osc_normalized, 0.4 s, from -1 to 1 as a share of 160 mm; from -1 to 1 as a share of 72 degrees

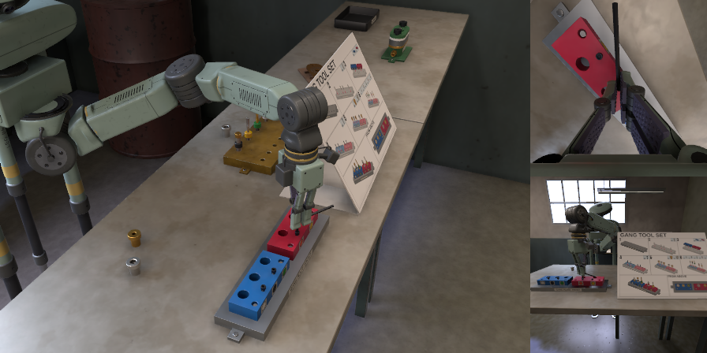R 832 28 92, 0 -1 -100, 81 -59 0, 4. Base. Camera 1118 -764 767, -34 75 -56, 91 41 -1

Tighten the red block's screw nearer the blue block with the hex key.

[0.013, -0.019, -0.001, 0.003, -0.005, -0.702, 1.00, 0.000, 0.000, 0.000]
